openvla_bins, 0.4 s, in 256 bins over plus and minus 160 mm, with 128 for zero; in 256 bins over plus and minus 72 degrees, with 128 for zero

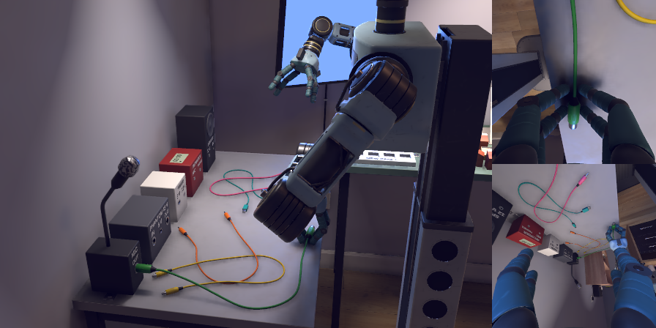R 140 -215 1507, -40 90 -17, 78 24 -57, 112, tips 19 -66 131, 19 66 131, -19 66 131, -19 -66 131. L 162 185 1299, 2 91 42, -96 -10 26, 11, tips 19 14 131, 19 -14 131, -19 -16 132, -19 16 132. Base. Camera 717, -2 -91 -41

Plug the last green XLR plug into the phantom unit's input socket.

128 128 128 128 128 128 255 128 128 128 128 128 128 128 128 128 128 128 128 128 128 127 128 128 128 0 128 124 128 128 131 128 128 127 128 128 129 128 128 128 128
